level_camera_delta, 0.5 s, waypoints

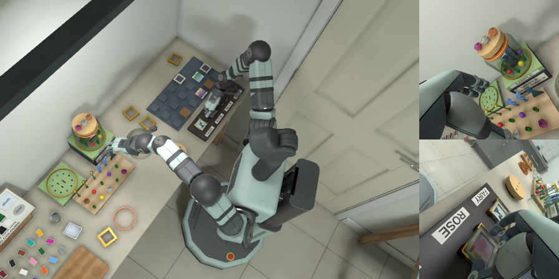R 214 1500 789, 0 100 -1, -56 0 -83, 26, tips 13 12 91, 14 65 92, 5 37 54, -8 36 48. L -156 1259 475, 0 100 0, 96 0 -28, 81, tips 13 10 103, 18 -89 104, 3 -89 105, -11 -90 102. Base. Camera 1526, 13 91 39, 99 -14 0

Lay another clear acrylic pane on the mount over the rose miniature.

R500500500500500500501t499499500i500501500m500500500r500500500 L500500500
